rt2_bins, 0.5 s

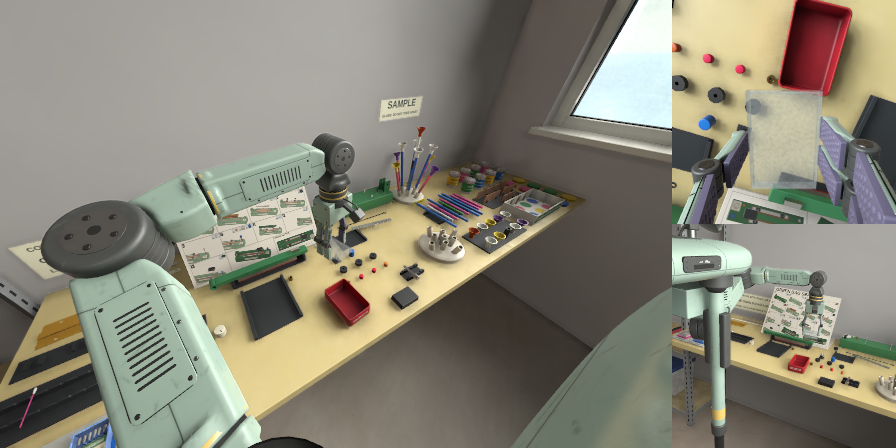R 624 -269 155, 1 0 -100, -31 95 -1, 59. Base. Camera 231 -45 556, 69 -41 -59, -51 -86 0

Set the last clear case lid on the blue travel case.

0 108 225 128 128 127 115 141 128 128 128
